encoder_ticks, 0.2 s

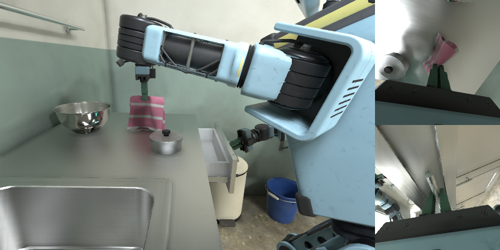R joints 46 46 -60 102 130 -26 3, 420 -66 804, 23 94 -24, -16 -20 -97, 12. L joints 127 37 -100 72 101 -93 88, 600 278 1051, 0 0 -100, 80 -59 0, 3. Torso joints 438. Base. Camera -118 658 1205, 72 -61 -32, -64 -77 3
2570,2568,1367,3207,3524,1751,2087,12,3498,2465,915,2865,3199,990,3050,3,438,0,0,2048

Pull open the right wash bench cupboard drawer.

2494,2632,1420,3253,3564,1724,2034,0,3532,2491,925,2928,3217,959,3089,0,438,0,0,2048
